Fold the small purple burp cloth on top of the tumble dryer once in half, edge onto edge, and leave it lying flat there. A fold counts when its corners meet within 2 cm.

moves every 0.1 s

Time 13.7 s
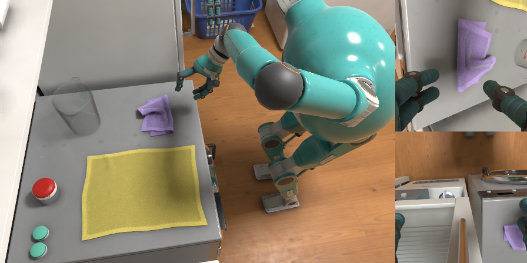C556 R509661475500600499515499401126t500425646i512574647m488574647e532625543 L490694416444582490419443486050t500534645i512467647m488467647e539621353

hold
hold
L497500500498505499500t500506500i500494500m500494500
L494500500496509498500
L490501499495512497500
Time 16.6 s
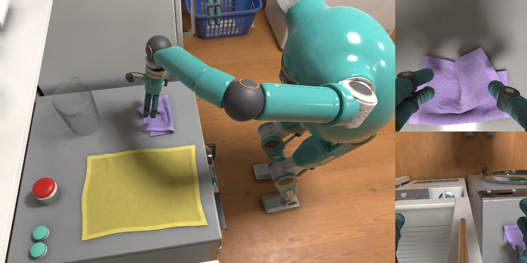C556 R509661475500600500515500401126t500425646i512574647m488574647e532625543 L458707411476597494494505600062t500540645i512461647m488462647e524642362

hold
L500500500500500500500
hold
L500501500
L500505499
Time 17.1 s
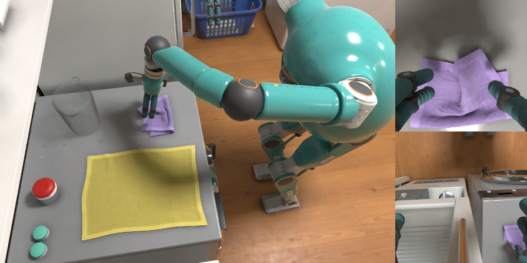C556 R509661475500600499515499401126t500425646i512574647m488574647e532625543 L457708411476597494496505600062t500540645i512461647m488462647e524643362

L500510499
L500514499
L500516500
L501515500499499500500
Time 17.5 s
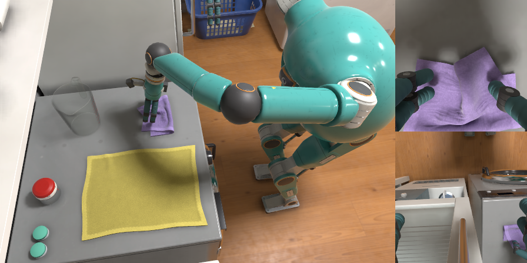C556 R509661475500600499515499401126t500425646i512574647m488574647e532625543 L457714411477597494496505600062t500540645i512461647m488462647e523645362

L501512500
L500507500
hold
L499502500
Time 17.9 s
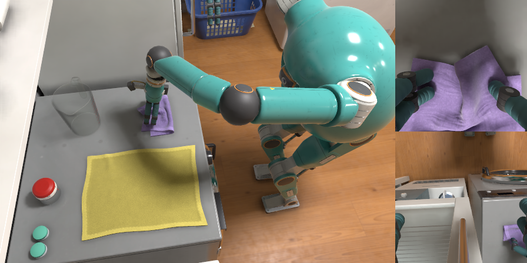C556 R509661475500600499515499401126t500425646i512574647m488574647e532625543 L458717411477597493495506600062t500540645i512461647m488462647e523647362

hold
L500502500
Lm500499500
Lt500501500
hold
Lt500502500i500499500m500498500
L501501500501500500500t500503500
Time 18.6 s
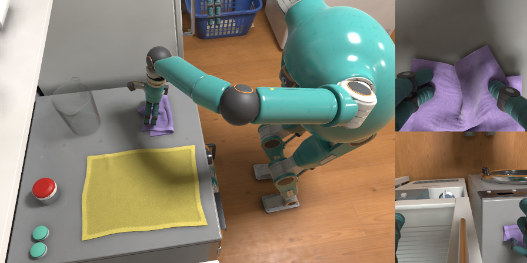C556 R509661475500600499515499401126t500425646i512574647m488574647e532625543 L457717411476597493495506600062t500540645i512461647m488461646e523647362

L502501501502501500500t500506500i500496500m500495500
L504501501m500494500
L504502501501501500500t500506500i500496500m500493500
L504502501500501500500t500507500i500496500m500492500
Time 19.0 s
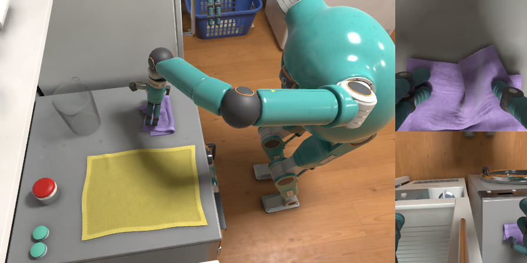C556 R509661475500600499515499401126t500425646i512574647m488574647e532625543 L459717411476597496497503600071t500544645i512457647m488457646e523647360

L505502501500501500500t500508500i500496500m500492500
L505502501500501500500t500509500i500496500m500491500
L505502501500501500500t500509500i500496500m500491500
L504502501500501500500t500509500i500496500m500490500
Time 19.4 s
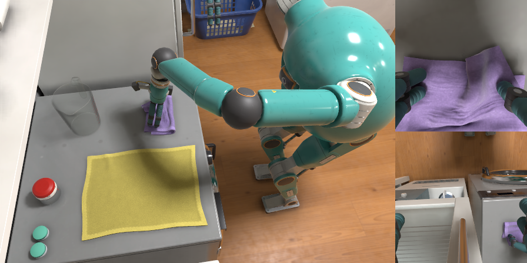C556 R509661475500600499515499401126t500425646i512574647m488574647e532625543 L461717411476597496498504600083t500551645i512452647m488450646e524646359

L504502501501502500500t500510500i500495500m500490500
L505503501t500510500i500495500m500491500
L505503501500501499500t500509499i500495500m500492499
L505502502t500508499i500496500m500492499
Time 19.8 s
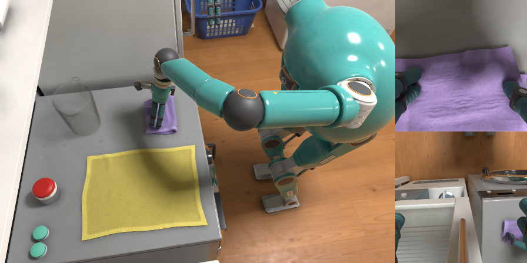C556 R509661475500600499515499401126t500425646i512574647m488574647e532625543 L463717412476597497500503600096t500558646i512447647m488443647e524646358

L505503502t500508499i500495500m500491499
L505503501500501500500t500508499i500496500m500491499
L505502500t500508499i500496500m500491499
L505502500
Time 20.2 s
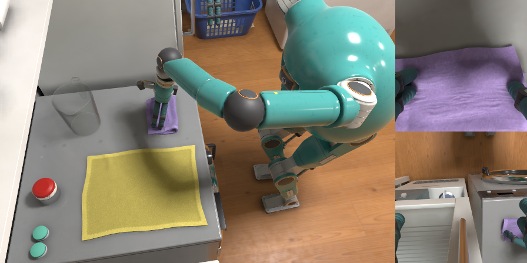C556 R509661475500600499515499401126t500425646i512574647m488574647e532625543 L465717413475597498501503600106t500564645i512442647m488439647e525646357

L503503500t500505499
L502503500m500495499
Lt500499500m500497500
Lt500492501i500503500m500504501
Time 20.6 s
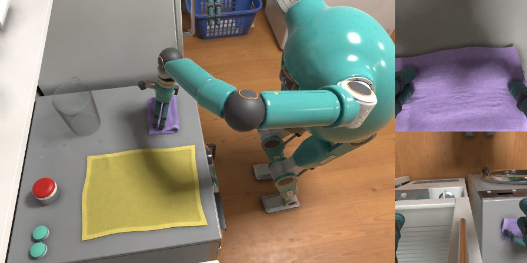C556 R509661475500600499515499401126t500425646i512574647m488574647e532625543 L465717413475597498501502600108t500564645i512442647m488436646e525645357

Lt500485502i500508501m500509502
Lt500480502i500513501m500515502
Lt500482501i500511501m500515502
Lt500490500i500506500m500510501
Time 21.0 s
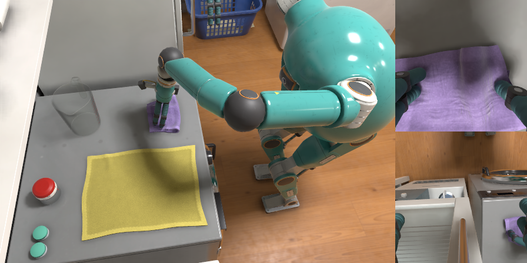C556 R509660475500600499515499401126t500425646i512574647m488574647e532625543 L465717413475597498501502600080t500546647i512453648m488446648e525645357

Lm500506500
L500499500t500502500i500498500m500502500
L500493500t500507499i500494499m500500499
L501488500t500515499i500487499m500493499
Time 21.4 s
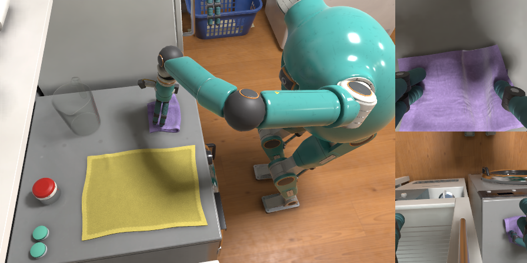C556 R509661475500600500515499401126t500425646i512574647m488574647e532625543 L465715413476597497501503600083t500549646i512451647m488447647e525645357

L503484500t500508499i500495499m500500499
L505488501t500502499
L507494501t500495500i500501500m500501500
L507498500499499500500m500501500
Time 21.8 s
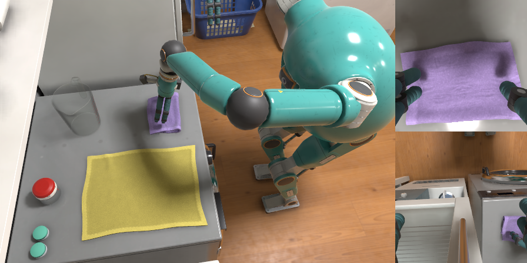C556 R509661475500600499515499401126t500425646i512574647m488574647e532625543 L468711413476597497501503600089t500552646i512446647m488446647e526642356

L507498500t500490500i500505500m500505500
L508499500499499499500t500498500i500504500m500505500
L508499501t500499500i500506500m500505500
L508499501499499500500t500501500i500504500m500505500
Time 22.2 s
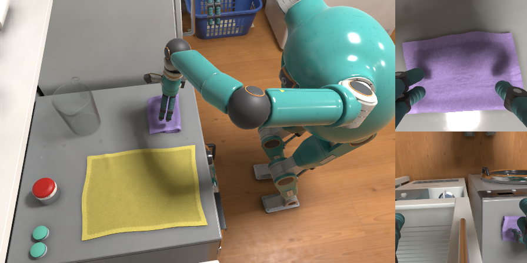C556 R509661475500600499515499401126t500425646i512574647m488574647e532625543 L471711413476597496499504600080t500549646i512451647m488451647e527641355

L507498500499499500500i500504500m500505500
L505499500t500498500i500504500m500504500
Lt500497500m500503500
Lt500497500
Lt500496500i500504500m500505500
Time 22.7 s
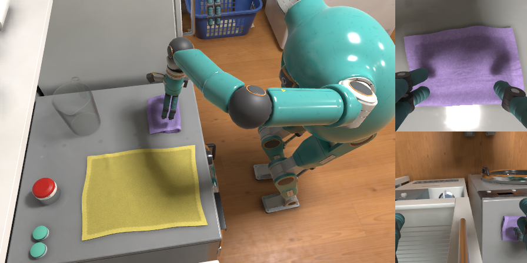C556 R509661475500600499515499401126t500425646i512574647m488574647e532625543 L473710413476597495498505600074t500546646i512455647m488456647e527640355

Lt500499500i500501500m500501500
L502504500500502500500
L504508501500504500500m500498500
L505510501500504500500
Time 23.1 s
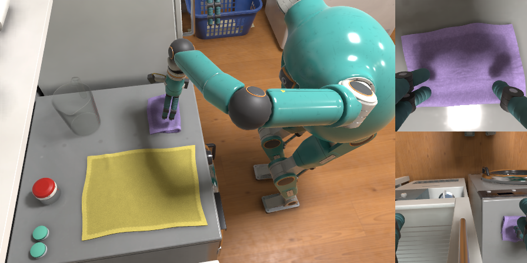C556 R509661475500600499515499401126t500425646i512574647m488574647e532625543 L474712413476597496501505600071t500545646i512457647m488457647e527641355

L506510501
L505508501
L503505500
L503503500
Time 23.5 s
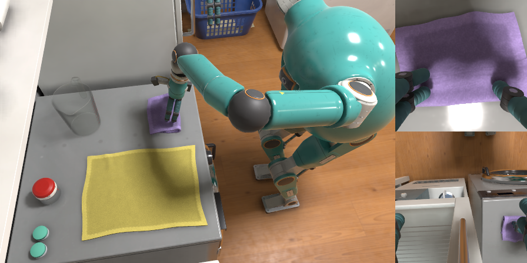C556 R509661475500600499515499401126t500425646i512574647m488574647e532625543 L476715414476597496503505600071t500545646i512457647m488457647e527642354

L504501500
L505500501
L505500501
L506500501
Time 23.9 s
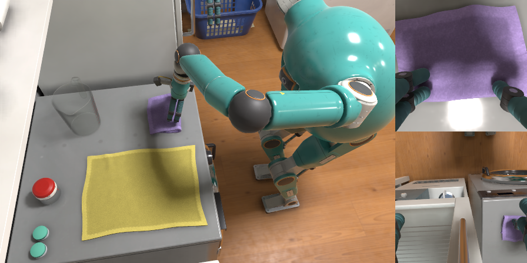C556 R509661475500600499515499401126t500425646i512574647m488574647e532625543 L478715414476597496503505600071t500545646i512457647m488457647e527642353

L506500500
L506500500
L505500501
L505500501
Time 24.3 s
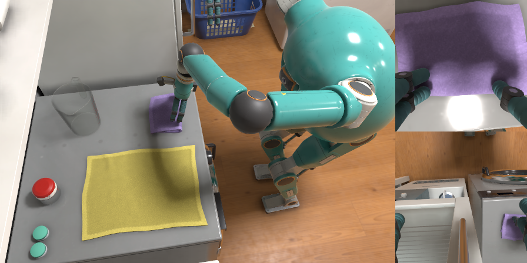C556 R509661475500600499515499401126t500425646i512574647m488574647e532625543 L480715414476597496503505600071t500545646i512457647m488457647e528641353

L506500501
L506500501e502495500
L505500501
L504500501
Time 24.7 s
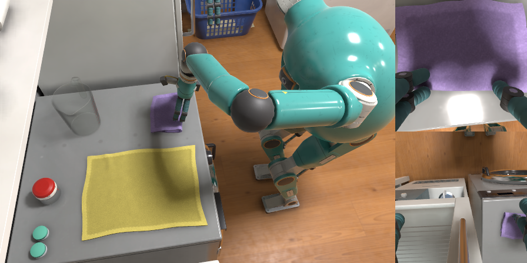C556 R509661475500600499515499401126t500425646i512574647m488574647e532625543 L482715415476597496503505600071t500545646i512457647m488457647e528640353

L503500501
L502500500
hold
hold
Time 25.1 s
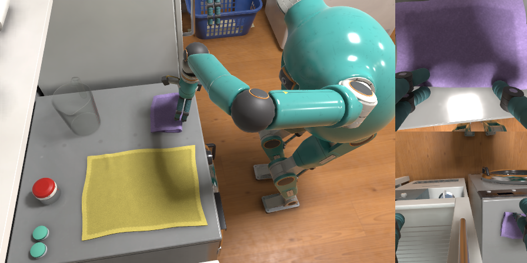C556 R509661475500600499515499401126t500425646i512574647m488574647e532625543 L483715415476597496503505600071t500545646i512457647m488457647e528639352

L500493500
L498488499500501500500
L494488493501505500500
L491493487501509500500
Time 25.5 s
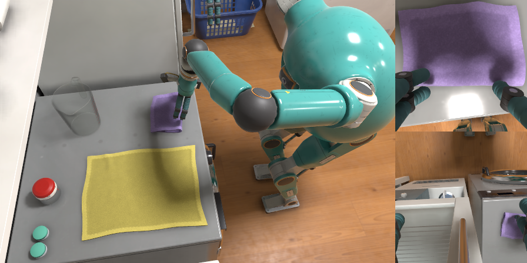C556 R509661475500600499515499401126t500425646i512574647m488574647e532625543 L482712414476597497506504600071t500545646i512457647m488457647e530638351

L488499488500507500500
L488504495
L493509500
L499512500
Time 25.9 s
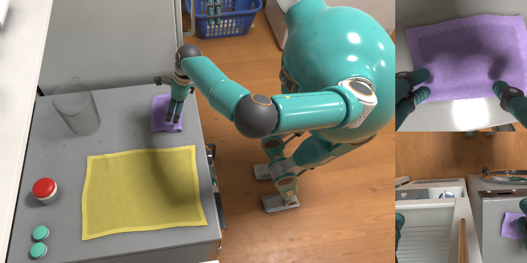C556 R509661475500600499515499401126t500425646i512574647m488574647e532625543 L478713411476597499513504599071t500545646i512457647m488456647e529640349

L502510500
L503506500
L503503500
L504501500
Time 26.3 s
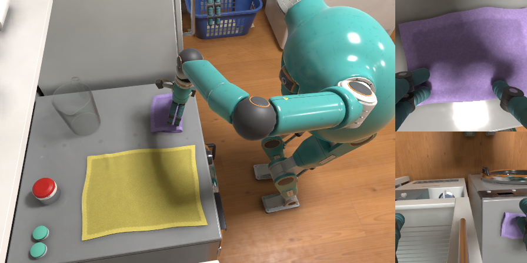C556 R509661475500600499515499401126t500425646i512574647m488574647e532625543 L479716411476597499512504599071t500545646i512457647m488456647e529642349

L505500501
L506500501
L506500501
L505500501
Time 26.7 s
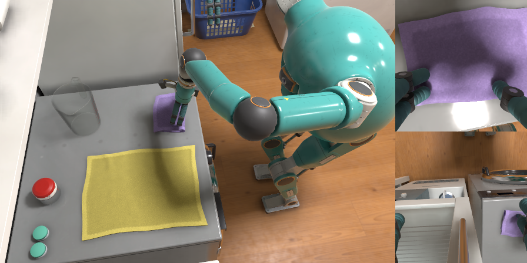C556 R509661475500600499515499401126t500425646i512574647m488574647e532625543 L481716411476597499512504599071t500545646i512457647m488456647e530641348

L506500501
L506500500
L506500500
L506500501
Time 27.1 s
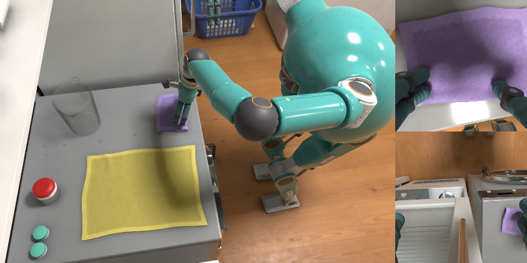C556 R509661475500600499515499401126t500425646i512574647m488574647e532625543 L484716411476597499512504599071t500545646i512457647m488456647e530641347

L505500501
L503500501
hold
hold
hold
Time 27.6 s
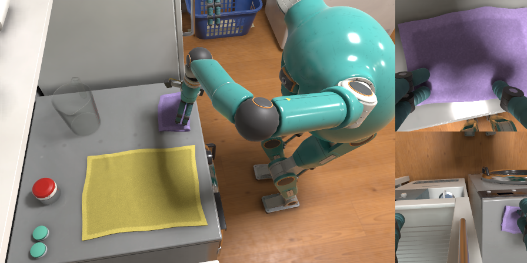C556 R509661475500600499515499401126t500425646i512574647m488574647e532625543 L485716412476597499512504599071t500545646i512457647m488456647e530641347

L501493500t500497500i500502500m500503500
L501486500500499500500t500489499i500508499m500509499e504490500
L500487500501496500500t500476496i500518498m500518498
L499493501502491500500t500464489i500529494m500528494
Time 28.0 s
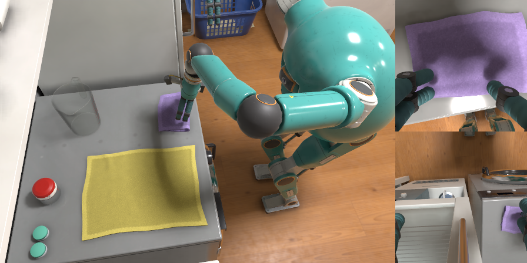C556 R509660475500600499515499401126t500425646i512574647m488574647e532625543 L486712412476597499510504599052t500534645i512464646m488465646e531638347

L500496501502487499500t500500501i500501501m500501501
L500498501501490499500t500503504i500501502m500501502
Lt500506505i500500503m500499503
Li500504501m500503501
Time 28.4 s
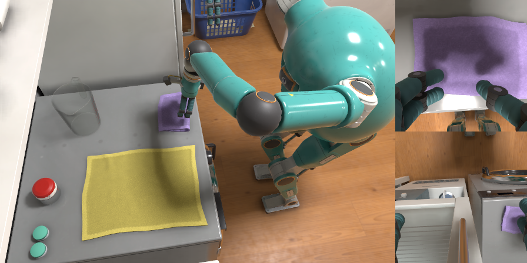C556 R509661475500600499515499401126t500425646i512574647m488574647e532625543 L486711412477597497497502600035t500525645i512474647m488474646e531637348

L500500500t500498500i500504500m500504500
L500500500500499500500t500491497i500507498m500507498
L500500501501495500500t500498500i500504500m500504500
L500500501502491500500t500493498i500506498m500505499
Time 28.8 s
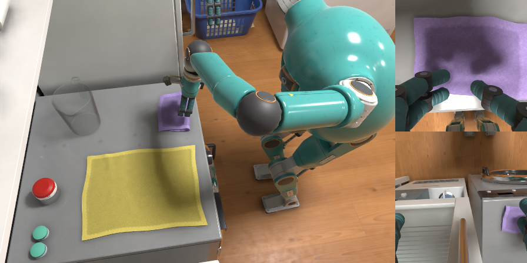C556 R509661475500600499515499401126t500425646i512574647m488574647e532625543 L485711412477597497494501600022t500519644i512480646m488480646e531637349

L501500501502486499500t500487496i500511497m500510498
L501500502503483499500t500502501i500499500m500500501
L500500502503482499500
L500500502503481499500i500494502
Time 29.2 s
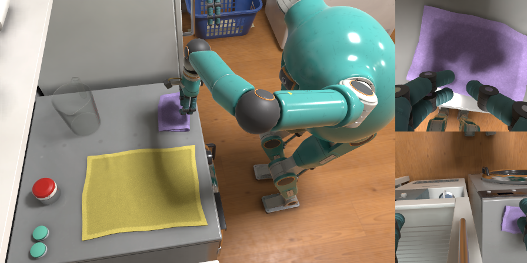C556 R509661475500600499515499401126t500425646i512574647m488574647e532625543 L486711413479598496471497596017t500517644i512483645m488483646e530637350

L500500502503481499500
L501500502503482499500
L501500501503482499500
L501500501503481499500e500496504
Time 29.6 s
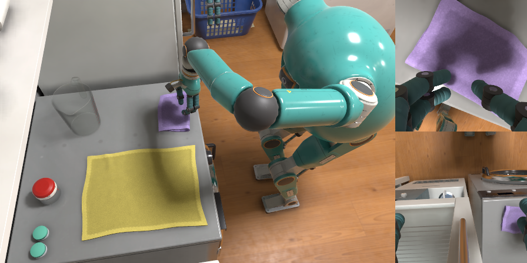C556 R509661475500600499515499401126t500425646i512574647m488574647e532625543 L486711414482598495446494584023t500520645i512481646m488481647e530637351

L500500502503481498500
L500499502503482498500
L501500501503482499500
L501500502503481499500
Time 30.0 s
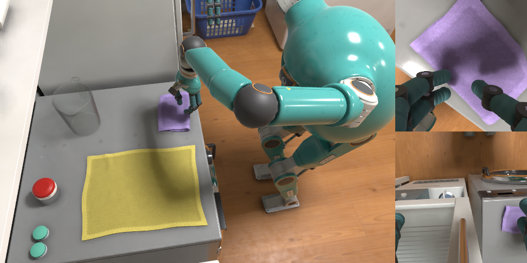C556 R509661475500600499515499401126t500425646i512574647m488574647e532624543 L486711414485599495424492565023t500520645i512481646m488481647e530636353

L501500502503481499500
L500500502503482499500
L500500502503482499500
L501500501503482499500
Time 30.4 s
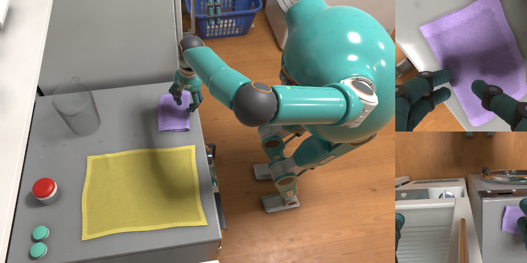C556 R509661475500600499515499401126t500425646i512574647m488574647e532624543 L487711415488599496409490541023t500520645i512481646m488481647e529636354

L501500501503481499500
L500500501503481499500e501496503
L500500502503482499500
L501500502503483499500
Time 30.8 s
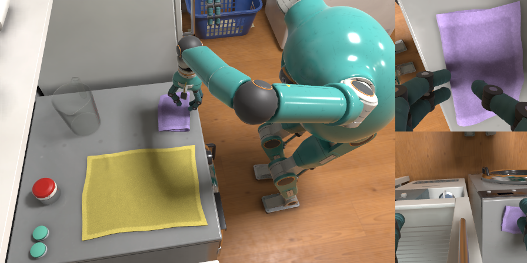C556 R509661475500600500515500401126t500425646i512574647m488574647e532625543 L487711416490599498401491514023t500520645i512481646m488481647e529635355

L501500501503485499500
L500500500502489500500
L500500500501495500500
hold
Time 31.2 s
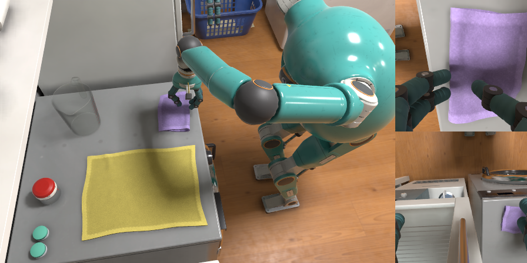C556 R509660475500600499515499401126t500425646i512574647m488574647e532625543 L487711416491600500400491497023t500520645i512481646m488481647e530635354

hold
L500503500500500500500
L501507500
L501512500
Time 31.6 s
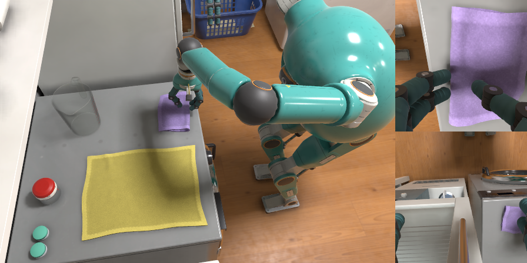C556 R509661475500600499515499401126t500425646i512574647m488574647e532625543 L488713416491600500400491497023t500520645i512481646m488481647e529635354

L501514501
L501512501
L501509500500499499500
hold
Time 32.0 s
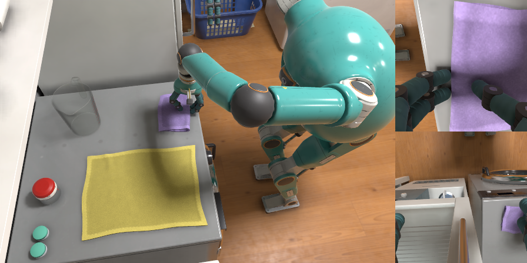C556 R509661475500600499515499401126t500425646i512574647m488574647e532625543 L488718416492600500400492496023t500521645i512481646m488481647e528638355

L500501500500500500500
hold
Lt500501500
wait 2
Lt500501501
L499499500t500497501i500504501m500505500
Lt500496500i500504500
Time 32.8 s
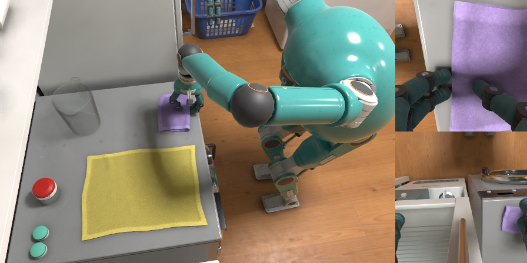C556 R509661475500600499515499401126t500425646i512574647m488574647e532625543 L488717416492600500400492496023t500521646i512481647m488481647e528638355

Lt500494500i500505500m500506500
Lt500494500i500506500m500506500
Lt500495500m500506500
Lt500494500i500506500m500506500
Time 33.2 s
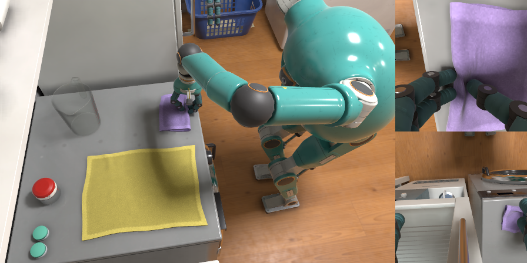C556 R509661475500600499515499401126t500425646i512574647m488574647e532625543 L488717416492600500400492496010t500514646i512487647m488488647e528638355

Lt500494500i500506500m500506500
Lt500494500i500506500m500506500
Lt500494499i500506499m500507499
Lt500493499i500507499m500508499
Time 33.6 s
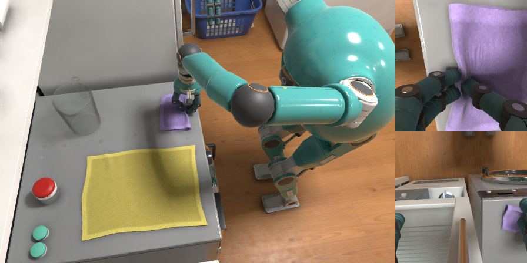C556 R509661475500600499515499401126t500425646i512574647m488574647e532625543 L488717416492600500400492496001t500511647i512492648m488493648e528638355

Lt500498499i500508499
Lm500504498
Lt500483492i500512494m500514493
Lt500470483i500520488m500523487
Lt500462475i500527482m500530482
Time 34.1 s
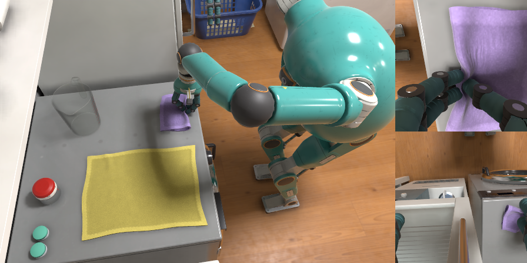C556 R509661475500600499515499401126t500425646i512574647m488574647e532625543 L488717417492600500400492496000t500510647i512495647m488495648e528638355

Li500527483
hold
Lm500528483
hold
L500499500
L500494500500499501500
L499487500500498502500
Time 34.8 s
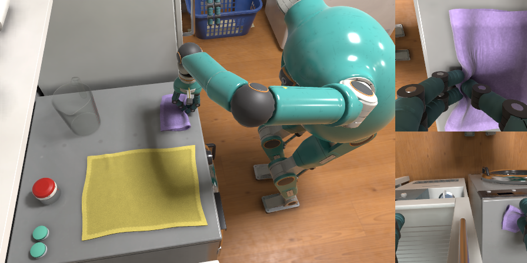C556 R509661475500600499515499401126t500425646i512574647m488574647e532625543 L488716416491600500400491496000t500509646i512495647m488496647e528637355

L496477499500498502500
L492470498500498502500
L484466498500498502500
L478466497499498502500
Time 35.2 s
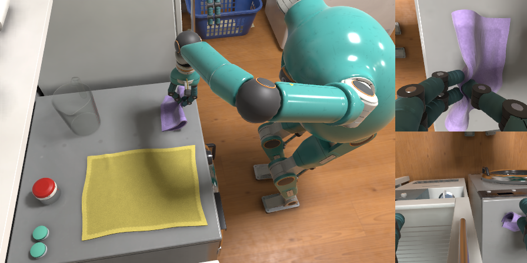C556 R509660475500600499515499401126t500425646i512574647m488574647e532625543 L484704416488599499401488493000t500509646i512495647m488496647e531633354

L471468496499498502500e501491511
L466473494500498502500e498495513
L461481493500497502500e494502516
L459489494500497502500e491507520
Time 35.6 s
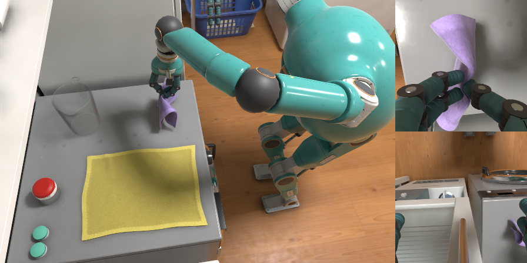C556 R509660475500600499515500401126t500425646i512574647m488574647e532625543 L470692413486599499402485490000t500509646i512496647m488496647e530631360

L461495494499498503500
L466497494499498503500
L475499496500498503500
L483500498500498503500
